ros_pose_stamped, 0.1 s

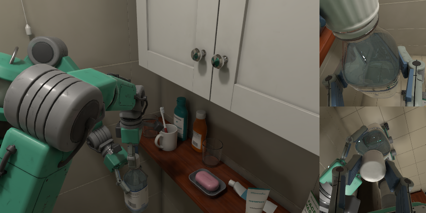R 400 -44 1276, -1 0 -100, -55 -83 1, 36. L 402 -48 1177, 29 -83 -47, -94 -33 0, 69. Camera 171 -621 1764, 44 78 -44, 87 -49 0
right_pose: {position: {x: 0.3998, y: -0.0440, z: 1.2761}, orientation: {x: 0.958, y: -0.287, z: -0.002, w: 0.002}}
right_gripper: {position: 0.0365}
left_pose: {position: {x: 0.4015, y: -0.0483, z: 1.1775}, orientation: {x: 0.699, y: -0.496, z: 0.419, w: 0.299}}
left_gripper: {position: 0.0691}

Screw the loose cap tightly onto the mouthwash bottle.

right_pose: {position: {x: 0.3991, y: -0.0438, z: 1.2776}, orientation: {x: 0.955, y: -0.296, z: -0.001, w: -0.002}}
right_gripper: {position: 0.0618}
left_pose: {position: {x: 0.4006, y: -0.0479, z: 1.1782}, orientation: {x: 0.703, y: -0.491, z: 0.422, w: 0.293}}
left_gripper: {position: 0.0669}
